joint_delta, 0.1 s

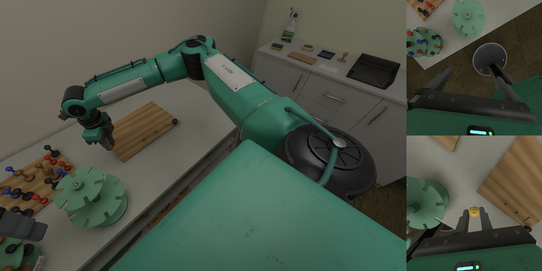R joints 90 23 -102 87 90 -78 15, 629 -73 168, 1 0 -100, 75 -66 0, 25. L joints 108 38 -72 134 -60 100 -117, 336 123 429, 0 0 -100, -61 -79 0, 110. Torso joints 701. Base. Camera 109 -54 686, 44 -45 -78, -71 -70 0

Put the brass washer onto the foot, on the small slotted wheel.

R526484520548518470559494 L501501498501499498499500 T501 B500500500
